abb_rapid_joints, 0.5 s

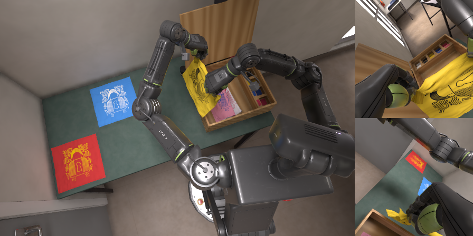R joints 85 6 -61 95 96 -83 -15, 363 118 349, 2 0 -100, -23 97 -1, 0, tips 15 39 122, 21 46 124, 4 44 124, -13 47 121, -28 49 110. L joints 84 36 -54 76 100 -92 -37, 540 162 353, 0 1 -100, -20 98 1, 0, tips 16 -61 117, 21 -65 124, 4 -56 123, -12 -60 122, -28 -62 109. Torso joints 470. Base. Camera -12 292 1194, 32 -1 -95, -12 -99 -3
T_ROB_R: MoveAbsJ [84.7,6.2,-61.2,94.8,95.6,-83.0,-15.5], vmax, fine, tool0;
T_ROB_R: g_MoveTo 0.0;
T_ROB_R: Set_thumb [15.3,38.6,121.8];
T_ROB_R: Set_index [21.4,46.0,124.2];
T_ROB_R: Set_middle [4.5,44.2,124.3];
T_ROB_R: Set_ring [-12.6,46.9,121.5];
T_ROB_R: Set_little [-27.6,49.0,109.5];
T_ROB_L: MoveAbsJ [83.7,36.0,-53.7,75.6,99.6,-91.8,-37.4], vmax, fine, tool0;
T_ROB_L: g_MoveTo 0.0;
T_ROB_L: Set_thumb [15.5,-60.9,117.2];
T_ROB_L: Set_index [20.9,-64.8,124.3];
T_ROB_L: Set_middle [3.8,-56.4,122.8];
T_ROB_L: Set_ring [-12.2,-60.5,121.6];
T_ROB_L: Set_little [-28.0,-62.5,109.4];
Set_torso [469.6];
Set_base [0.0,0.0,0.0];

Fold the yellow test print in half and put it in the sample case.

T_ROB_R: MoveAbsJ [85.1,4.6,-61.8,93.5,95.2,-82.8,-15.2], vmax, fine, tool0;
T_ROB_R: Set_thumb [19.1,64.2,109.0];
T_ROB_R: Set_index [18.2,28.3,114.9];
T_ROB_R: Set_middle [5.0,37.1,120.3];
T_ROB_R: Set_little [-27.5,48.9,109.5];
T_ROB_L: MoveAbsJ [83.2,37.2,-53.2,75.7,100.2,-92.0,-38.3], vmax, fine, tool0;
T_ROB_L: Set_thumb [19.0,-74.9,108.2];
T_ROB_L: Set_index [20.0,-50.1,119.3];
T_ROB_L: Set_middle [4.5,-53.8,121.3];
T_ROB_L: Set_ring [-12.2,-61.1,121.6];
T_ROB_L: Set_little [-27.9,-62.4,109.4];
Set_base [7.5,-46.5,0.0];
